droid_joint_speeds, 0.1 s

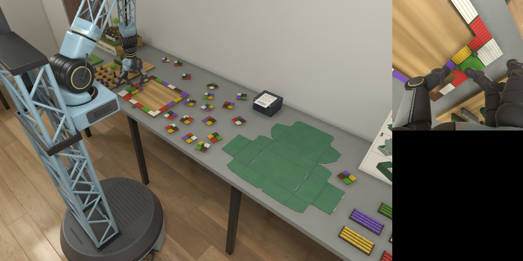R joints -10 43 24 126 -51 21 -60, 493 260 57, 0 0 -100, -74 68 0, 32, tips 0 -29 176, 30 112 167, 0 26 178, -30 113 166. Torso joints 577. Base. Camera -286 -1077 999, 51 54 -66, 71 -70 -2

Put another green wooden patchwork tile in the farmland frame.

[0.28, -0.09, -0.04, 0.18, -0.11, -0.10, -0.25, 0.77, 0.000, 0.000, 0.000, 0.000, 0.019, -0.016, 0.000, 0.000, 0.000, 0.000, 0.010, -0.009, -0.001, 0.000, 0.000, 0.00]
